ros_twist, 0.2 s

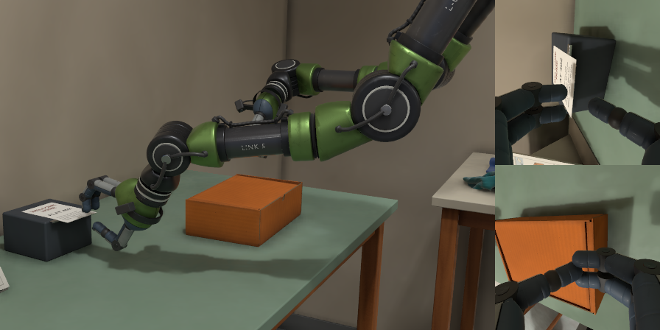R 631 -94 123, 5 47 -88, 6 -88 -47, 0, tips 0 -4 129, 12 4 130, -12 4 130. L 738 356 77, 93 -6 -38, -37 2 -93, 20, tips 0 19 130, 12 -18 130, -12 -18 130. Base. Camera -36 1316 455, 42 -88 -22, -90 -44 3

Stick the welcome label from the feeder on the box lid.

right_twist: {linear: {x: 0.002, y: 0.000, z: -0.001}, angular: {x: 0.00, y: 0.00, z: 0.00}}
right_gripper: {position: 0.000}
right_thumb: {thumb_x: 0.000, thumb_y: 0.000, thumb_z: 0.000}
right_index: {index_x: 0.000, index_y: 0.000, index_z: 0.000}
right_middle: {middle_x: 0.000, middle_y: 0.000, middle_z: 0.000}
left_twist: {linear: {x: 0.076, y: -0.004, z: -0.013}, angular: {x: 0.00, y: 0.00, z: 0.00}}
left_gripper: {position: 0.020}
left_thumb: {thumb_x: 0.000, thumb_y: 0.000, thumb_z: 0.000}
left_index: {index_x: 0.000, index_y: 0.000, index_z: 0.000}
left_middle: {middle_x: 0.000, middle_y: 0.000, middle_z: 0.000}
cmd_vel: {linear: {x: 0.000, y: 0.000}, angular: {z: 0.00}}
